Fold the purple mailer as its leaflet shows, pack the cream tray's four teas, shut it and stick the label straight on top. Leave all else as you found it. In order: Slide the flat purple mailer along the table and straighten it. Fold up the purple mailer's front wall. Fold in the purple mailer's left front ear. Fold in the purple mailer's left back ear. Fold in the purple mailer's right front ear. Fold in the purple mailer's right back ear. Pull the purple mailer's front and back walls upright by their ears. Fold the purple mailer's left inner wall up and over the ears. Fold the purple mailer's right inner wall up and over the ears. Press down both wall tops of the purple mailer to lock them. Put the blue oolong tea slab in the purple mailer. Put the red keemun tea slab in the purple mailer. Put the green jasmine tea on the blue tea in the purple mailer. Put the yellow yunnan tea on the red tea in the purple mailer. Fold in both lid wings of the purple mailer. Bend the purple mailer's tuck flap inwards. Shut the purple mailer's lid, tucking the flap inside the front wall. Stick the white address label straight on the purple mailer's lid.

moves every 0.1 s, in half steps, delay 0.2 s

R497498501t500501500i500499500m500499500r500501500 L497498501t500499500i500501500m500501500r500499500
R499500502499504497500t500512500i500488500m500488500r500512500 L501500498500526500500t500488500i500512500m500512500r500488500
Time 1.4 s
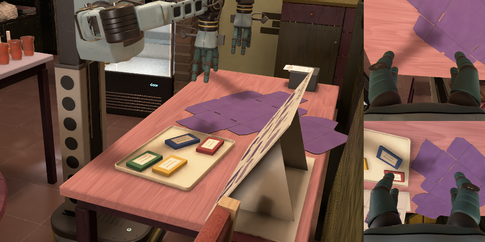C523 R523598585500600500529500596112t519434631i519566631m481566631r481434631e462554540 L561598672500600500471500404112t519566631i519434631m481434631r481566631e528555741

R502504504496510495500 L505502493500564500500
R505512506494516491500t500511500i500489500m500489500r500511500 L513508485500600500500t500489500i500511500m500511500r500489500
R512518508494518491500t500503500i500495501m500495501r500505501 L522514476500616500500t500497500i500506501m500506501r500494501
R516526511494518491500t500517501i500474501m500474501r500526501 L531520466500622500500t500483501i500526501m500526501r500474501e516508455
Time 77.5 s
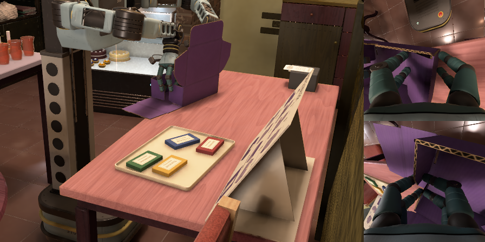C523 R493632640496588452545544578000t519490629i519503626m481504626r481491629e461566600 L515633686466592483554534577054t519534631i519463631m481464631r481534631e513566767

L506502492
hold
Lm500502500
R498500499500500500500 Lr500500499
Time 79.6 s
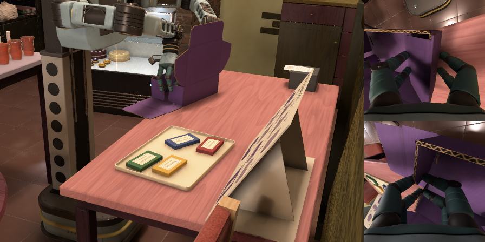C523 R492632640497587450544546577000t519489629i519503626m481504626r481490630e461563601 L521634682478594473559534573057t519536631i519464631m481464631r481536631e512566768

L502502501508500496500t500494500m500502500r500494500
L507506505514500490500t500488500m500501500r500488500
L512508508517500485500t500488500m500501500
L516510509517500485500t500488500m500500499r500488500
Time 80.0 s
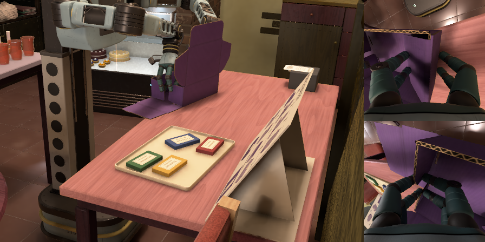C523 R492632640497587450544546577000t519489629i519503626m481504626r481490630e461563602 L521634682479594474559534573056t519536631i519463631m481464631r481535631e512566768

L516510509517500485500t500488500r500488500
L513510509517498485500t500495500i500501500m500501500r500496500
L508508506t500495500i500501500m500501500r500496500
L503506502507500493500t500495500r500496500
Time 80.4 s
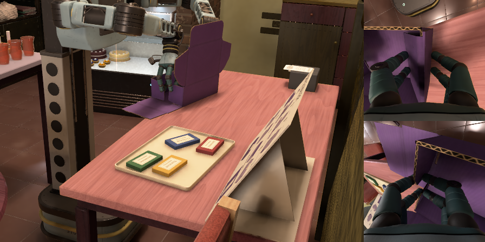C523 R492632640497587450544546577000t519489629i519503626m481504626r481490630e461563602 L524636684488598485562520576040t519519631i519462631m481462631r481520631e513564765

L502504501
L500504500t500495500i500501500r500496500
L500506500t500495500r500496500
L500508500t500495500i500501500r500496500
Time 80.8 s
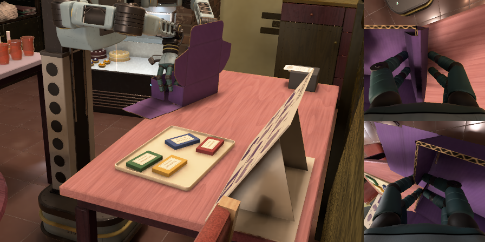C523 R492632640497587450544546577000t519489629i519503626m481504626r481490630e461563602 L525637685492599489562514577035t519513631i519462631m481462631r481516631e513564763

L500510500t500499500r500496500
L498510499t500501500r500496500
Lr500496500
Lr500496500
